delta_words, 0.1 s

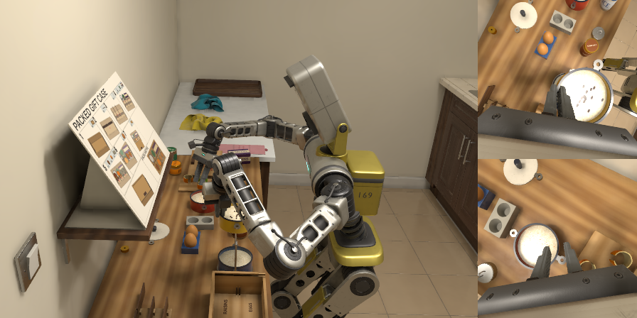R -130 894 1645, -30 91 -29, -69 1 72, 26. L -33 760 1201, -8 93 35, 97 0 24, 5. Base. Camera 981, 1 43 90, 100 -3 0

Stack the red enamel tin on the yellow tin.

R down 2 L down 4 cw 1 close 5 B500500500
